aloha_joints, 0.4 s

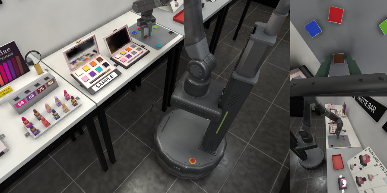R joints 15 30 90 0 60 21, 485 -181 881, -1 1 -100, -58 -81 0, 41. Torso joints 353. Camera -49 921 1708, 28 -58 -77, -89 -45 1
[0.263, 0.527, 1.574, 0.004, 1.048, 0.358, 0.37, 0.353]

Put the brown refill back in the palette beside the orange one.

[0.261, 0.527, 1.580, -0.005, 1.038, 0.356, 0.24, 0.353]
